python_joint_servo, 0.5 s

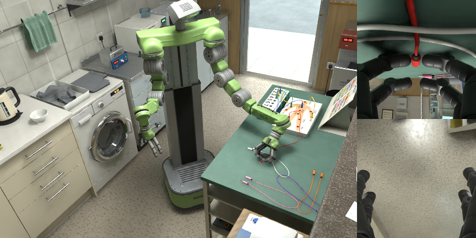R joints 26 -37 93 56 116 154 61, 397 -343 911, -2 3 -100, 87 48 0, 126, tips 18 -74 147, 18 74 147, -18 74 147, -18 -74 147. L joints 25 26 20 43 81 -108 -147, 634 253 814, 30 -65 -69, 91 41 1, 12, tips 19 14 130, 18 -15 130, -18 -14 131, -18 13 131. Torso joints 685. Base. Camera 1850 -468 2111, -80 17 -57, 27 96 -9
right.servo_j([0.448, -0.638, 1.631, 0.986, 2.028, 2.688, 1.060])
right.gripper.move(0.126)
right.move_thumb(0.018, -0.074, 0.147)
right.move_index(0.018, 0.074, 0.147)
right.move_middle(-0.018, 0.074, 0.147)
right.move_ring(-0.018, -0.074, 0.147)
left.servo_j([0.433, 0.456, 0.351, 0.748, 1.412, -1.892, -2.558])
left.gripper.move(0.012)
left.move_thumb(0.019, 0.014, 0.130)
left.move_index(0.018, -0.015, 0.130)
left.move_middle(-0.018, -0.014, 0.131)
left.move_ring(-0.018, 0.013, 0.131)
torso.move(0.685)
base.move(0.000, 0.000, 0.000)

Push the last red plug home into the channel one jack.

right.servo_j([0.447, -0.638, 1.632, 0.984, 2.026, 2.688, 1.060])
left.servo_j([0.433, 0.457, 0.347, 0.744, 1.410, -1.890, -2.562])
left.gripper.move(0.005)
left.move_thumb(0.019, 0.010, 0.129)
left.move_index(0.018, -0.007, 0.128)
left.move_middle(-0.018, -0.003, 0.128)
left.move_ring(-0.018, 0.003, 0.128)
